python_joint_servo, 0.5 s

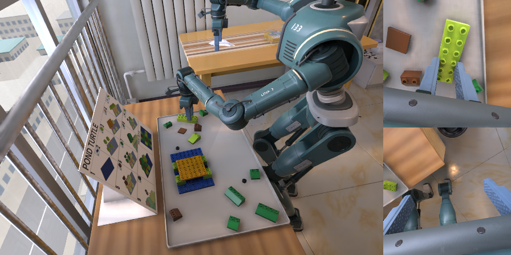R joints 96 52 -79 110 -81 103 -120, 420 -220 255, 0 0 -100, 0 -100 0, 110. L joints 58 17 -62 76 56 -98 44, 519 90 35, 0 0 -100, -8 -100 0, 25. Torso joints 342. Base. Camera 286 943 700, 20 -74 -64, -98 -19 -8
right.servo_j([1.675, 0.907, -1.385, 1.922, -1.414, 1.799, -2.102])
right.gripper.move(0.110)
left.servo_j([1.008, 0.300, -1.074, 1.330, 0.970, -1.707, 0.768])
left.gripper.move(0.025)
torso.move(0.342)
base.move(0.000, 0.000, 0.000)

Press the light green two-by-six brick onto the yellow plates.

left.servo_j([1.055, 0.405, -1.028, 1.465, 1.051, -1.808, 0.644])
left.gripper.move(0.000)
